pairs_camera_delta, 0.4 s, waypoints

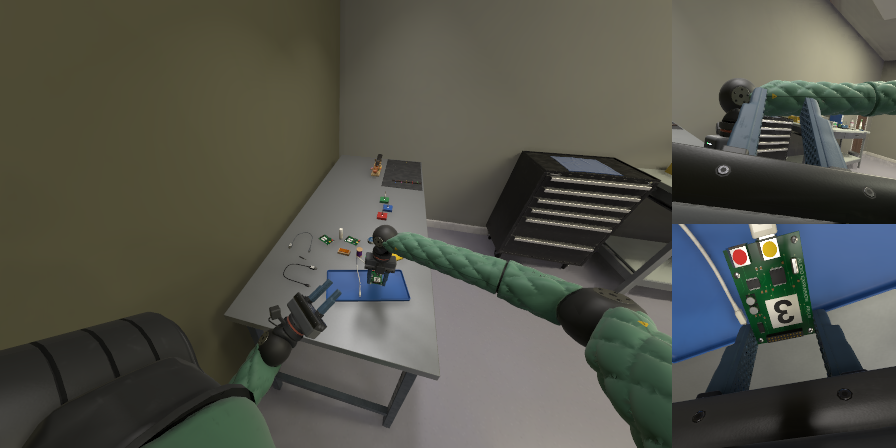R 159 225 882, -6 86 51, 98 13 -11, 49. L -10 175 605, 72 -69 11, 58 50 -65, 31. Camera 785, 0 -81 -59

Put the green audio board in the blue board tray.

R: position x=+35 y=+36 z=+25 rotation rx=+5.4 ry=+0.4 rz=-3.6 grip=-10
